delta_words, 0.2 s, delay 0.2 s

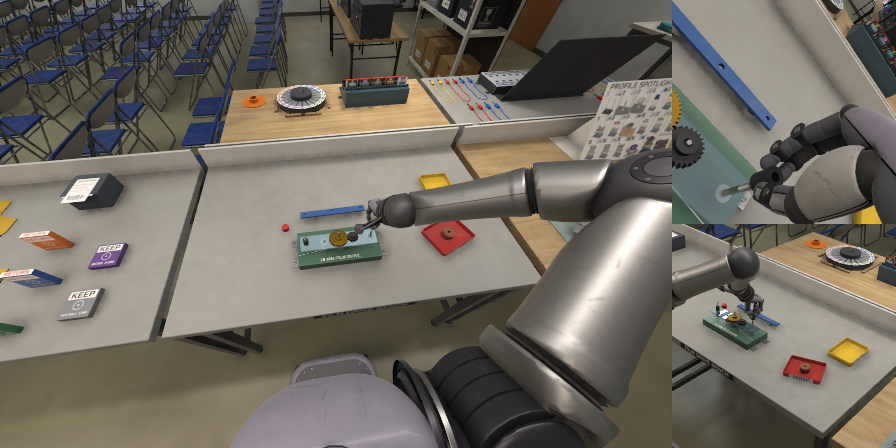R 106 528 372, 0 100 0, -13 0 99, 9, tips 12 28 104, 20 49 106, 5 50 105, -9 36 49. Base. Head -8 55. Camera 1452, 0 82 57, 100 0 0

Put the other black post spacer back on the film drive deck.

R down 5 near 2 tipaway 1 close 9t500506498i499496499m500498499r500500500 B500500500 E500499
